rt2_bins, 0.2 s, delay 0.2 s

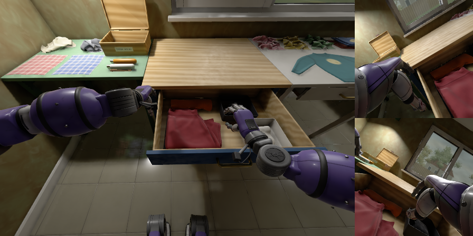R 493 -217 812, 66 13 -74, 74 4 67, 38, tips 15 20 124, 21 73 125, 4 73 125, -13 74 121. L 565 115 827, 26 -11 -96, -97 0 -26, 90, tips 15 6 124, 21 -99 125, 4 -99 125, -12 -99 122. Base. Head 0 53. Camera 184 0 1217, 61 0 -79, 0 -100 0

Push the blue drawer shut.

0 104 115 126 125 112 125 153 128 128 128 128 128 128 128 128 128 128 128 128 125 134 130 128 128 128 16 128 128 128 128 128 128 128 128 128 128 128 128 128 128 128 128 128
